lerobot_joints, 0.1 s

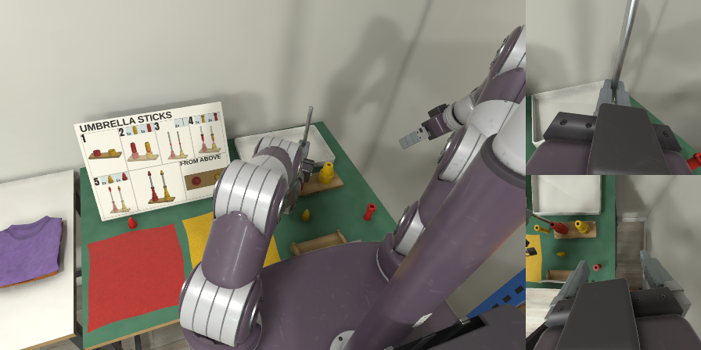R joints 52 14 22 104 49 36 -101, 391 -457 1051, 49 9 -87, 17 -99 0, 94. L joints -38 47 55 60 1 -72 -1, 535 -186 959, 79 -61 -1, -61 -79 -1, 11. Torso joints 745. Base. Camera -156 227 1680, 63 -26 -74, -33 -94 5
{"right_j1.pos": 52.4, "right_j2.pos": 13.9, "right_j3.pos": 22.0, "right_j4.pos": 103.9, "right_j5.pos": 48.6, "right_j6.pos": 35.7, "right_j7.pos": -101.3, "right_grip.pos": 100, "left_j1.pos": -38.4, "left_j2.pos": 47.1, "left_j3.pos": 55.2, "left_j4.pos": 59.8, "left_j5.pos": 0.5, "left_j6.pos": -71.8, "left_j7.pos": -0.6, "left_grip.pos": 11, "t1.pos": 744.6, "forward.pos": 0.0, "left.pos": 0.0, "turn_left.pos": 0.0}

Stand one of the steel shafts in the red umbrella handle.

{"right_j1.pos": 52.4, "right_j2.pos": 13.9, "right_j3.pos": 22.0, "right_j4.pos": 103.9, "right_j5.pos": 48.6, "right_j6.pos": 35.7, "right_j7.pos": -101.4, "right_grip.pos": 100, "left_j1.pos": -38.3, "left_j2.pos": 47.8, "left_j3.pos": 55.1, "left_j4.pos": 59.3, "left_j5.pos": 0.5, "left_j6.pos": -71.8, "left_j7.pos": -0.6, "left_grip.pos": 0, "t1.pos": 744.6, "forward.pos": 0.0, "left.pos": -0.1, "turn_left.pos": 0.0}
